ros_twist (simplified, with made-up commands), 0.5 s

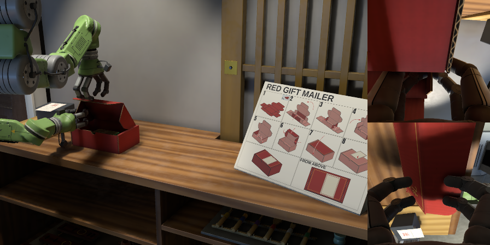R 497 -75 178, 2 0 -100, -100 -1 -2, 45, tips 18 -31 131, 18 30 130, -18 30 130, -18 -31 131. L 511 -5 101, 100 5 -5, -5 100 -3, 0, tips 18 9 144, 18 -4 145, -18 -7 144, -18 6 145. Base. Camera -675 -1100 572, 83 46 -31, 48 -88 -2

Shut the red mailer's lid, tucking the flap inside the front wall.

right_twist: {linear: {x: 0.007, y: 0.000, z: -0.044}, angular: {x: 0.00, y: -0.14, z: 0.01}}
right_gripper: {position: 0.047}
right_thumb: {thumb_x: 0.000, thumb_y: 0.000, thumb_z: 0.000}
right_index: {index_x: 0.000, index_y: 0.000, index_z: 0.000}
right_middle: {middle_x: 0.000, middle_y: 0.000, middle_z: 0.003}
right_ring: {ring_x: 0.000, ring_y: 0.000, ring_z: 0.000}
left_twist: {linear: {x: 0.000, y: 0.000, z: 0.000}, angular: {x: 0.00, y: 0.00, z: 0.00}}
left_gripper: {position: 0.000}
left_thumb: {thumb_x: 0.000, thumb_y: 0.000, thumb_z: 0.000}
left_index: {index_x: 0.000, index_y: 0.000, index_z: 0.000}
left_middle: {middle_x: 0.000, middle_y: 0.000, middle_z: 0.000}
left_ring: {ring_x: 0.000, ring_y: 0.000, ring_z: 0.000}
cmd_vel: {linear: {x: 0.000, y: 0.000}, angular: {z: 0.000}}
